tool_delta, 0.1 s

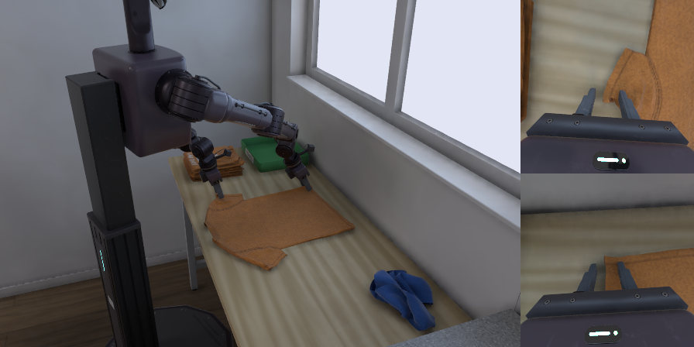R 176 872 1605, 42 89 17, 37 0 -93, 38. L -174 872 1554, 24 97 10, 37 0 -93, 42. Base. Camera 892, -1 45 89, 100 1 0

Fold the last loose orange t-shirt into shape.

R500500502 L500499504500500500500 B500500500
